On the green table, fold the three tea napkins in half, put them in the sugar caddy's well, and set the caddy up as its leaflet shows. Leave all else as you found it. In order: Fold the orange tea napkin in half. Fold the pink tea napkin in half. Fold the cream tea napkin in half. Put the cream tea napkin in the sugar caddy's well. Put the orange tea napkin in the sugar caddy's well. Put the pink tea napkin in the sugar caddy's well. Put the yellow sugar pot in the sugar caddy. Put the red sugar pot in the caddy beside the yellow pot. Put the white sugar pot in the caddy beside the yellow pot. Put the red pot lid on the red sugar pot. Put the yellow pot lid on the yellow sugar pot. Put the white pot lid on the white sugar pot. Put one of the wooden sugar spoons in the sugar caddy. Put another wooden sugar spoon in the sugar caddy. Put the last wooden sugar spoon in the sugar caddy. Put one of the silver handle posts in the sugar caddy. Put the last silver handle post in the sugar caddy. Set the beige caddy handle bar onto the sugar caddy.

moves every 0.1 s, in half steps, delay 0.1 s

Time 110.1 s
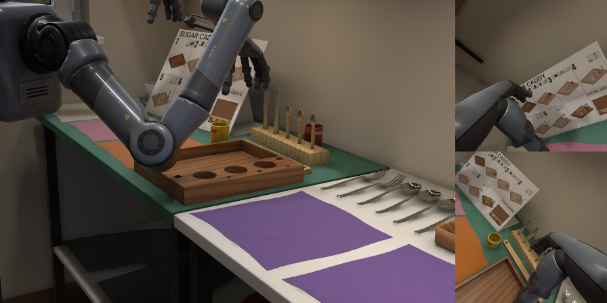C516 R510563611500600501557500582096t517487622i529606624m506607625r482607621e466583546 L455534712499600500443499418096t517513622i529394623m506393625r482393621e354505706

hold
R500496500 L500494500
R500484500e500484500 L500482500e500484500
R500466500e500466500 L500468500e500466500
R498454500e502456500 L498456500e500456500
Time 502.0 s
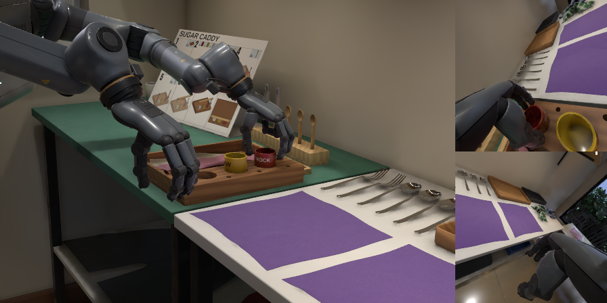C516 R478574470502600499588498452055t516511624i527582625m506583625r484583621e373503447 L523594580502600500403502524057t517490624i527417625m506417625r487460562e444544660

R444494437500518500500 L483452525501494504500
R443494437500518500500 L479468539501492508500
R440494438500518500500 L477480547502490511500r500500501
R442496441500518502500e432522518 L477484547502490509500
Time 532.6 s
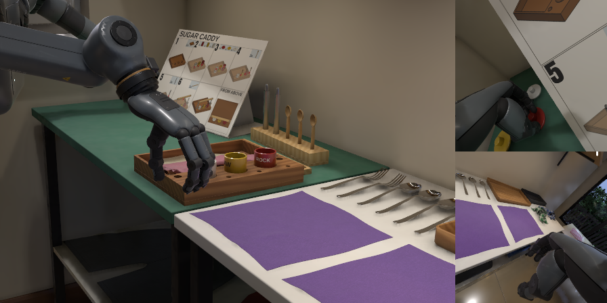C516 R484572473502600499588498452055t516511624i527582625m506583625r484583621e376511454 L436607773500600500440500420018t517472624i525439624m506438624r487460566e359517703

Li500505500m500505500
Li500505500m500505500
Li500505500m500499500
Lt500495499i500501499m500501499
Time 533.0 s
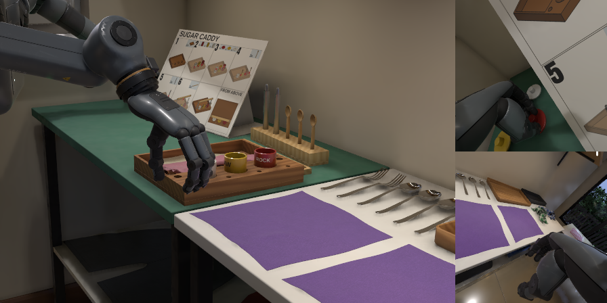C516 R484572473502600499588498452055t516511624i527582625m506583625r484583621e376511454 L436607773500600500440500420014t517473624i524444625m506443625r487460566e359517703

Lt501489498i500503498m500503498r500500498
Lt501488497i500503498m500505498r500500497
Lt501493498r500500497
Lt500493498i500504499r500500497
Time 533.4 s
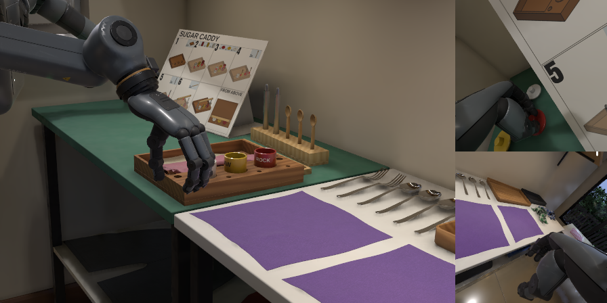C516 R484572473502600499588498452055t516511624i527582625m506583625r484583621e376511454 L436607773500600500440499420008t517469623i524446624m506444624r487460565e359517703

Lt500493498m500505498r500500497
Lt500491498i500505499m500506498r500500497
Lt501490498r500500497
Lt501489497i500505498
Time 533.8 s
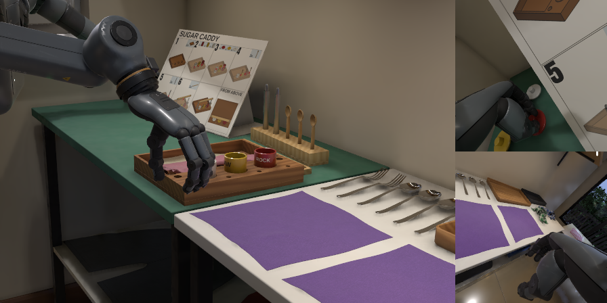C516 R484572473502600499588498452055t516511624i527582625m506583625r484583621e376511454 L436607773500600500440500420008t517469623i524446624m506444624r487460561e359517703

Lt501488497m500506497r500499498
L498494500i500505498m500507497r500499498
L498480500
L495460495498500500500t501488497r500499499
